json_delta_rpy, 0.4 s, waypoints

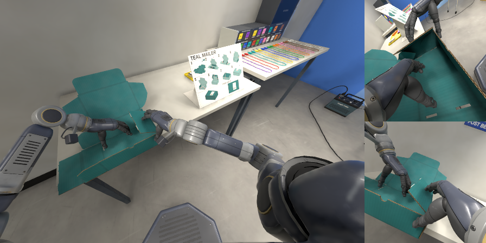R 475 31 869, 30 50 -81, 81 32 50, 96, tips 17 -8 124, 22 100 126, 4 107 125, -13 107 121, -28 104 102. L 485 186 823, -6 -7 -100, -41 91 -4, 95, tips 13 10 123, 21 -105 124, 5 -95 127, -13 -107 121, -28 -103 103. Base. Camera 110 -20 1294, 65 -17 -74, -25 -97 0

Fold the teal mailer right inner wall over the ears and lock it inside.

{"right": {"position": {"x": -0.9, "y": 0.2, "z": -2.2}, "rotation": {"roll": -0.2, "pitch": 0.3, "yaw": 0.0}, "grip": 0.84, "thumb": {"thumb_x": -0.6, "thumb_y": 3.5, "thumb_z": 1.0}, "index": {"index_x": -1.1, "index_y": -7.7, "index_z": 1.5}, "middle": {"middle_x": 0.0, "middle_y": -0.2, "middle_z": 0.0}, "ring": {"ring_x": 0.2, "ring_y": 0.7, "ring_z": -0.1}, "little": {"little_x": -0.4, "little_y": 0.4, "little_z": -0.2}}, "left": {"position": {"x": -10.2, "y": 56.2, "z": 50.1}, "rotation": {"roll": -10.3, "pitch": 15.8, "yaw": 15.4}, "grip": 1.00, "thumb": {"thumb_x": 1.6, "thumb_y": 1.9, "thumb_z": -0.4}, "index": {"index_x": 0.0, "index_y": 0.1, "index_z": 0.0}, "middle": {"middle_x": -1.0, "middle_y": -10.5, "middle_z": -2.1}, "ring": {"ring_x": -0.2, "ring_y": 0.2, "ring_z": -0.1}, "little": {"little_x": -0.2, "little_y": -1.6, "little_z": -0.3}}, "base": {"forward": -0.2, "left": -0.1, "turn_left": 0.0}}
